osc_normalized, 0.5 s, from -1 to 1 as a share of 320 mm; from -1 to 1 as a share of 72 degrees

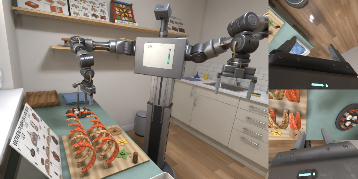R 394 -388 226, -12 -7 -99, -26 -96 11, 53. L 429 430 441, 0 0 -100, 0 100 0, 110. Base. Camera 1192 291 598, -89 -38 -25, -41 91 7

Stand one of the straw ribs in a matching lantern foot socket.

[0.159, 0.324, -0.007, 0.021, -0.112, -0.224, 0.03, 0.000, 0.000, 0.000, 0.000, 0.000, 0.000, -1.00, 0.000, 0.000, 0.000]
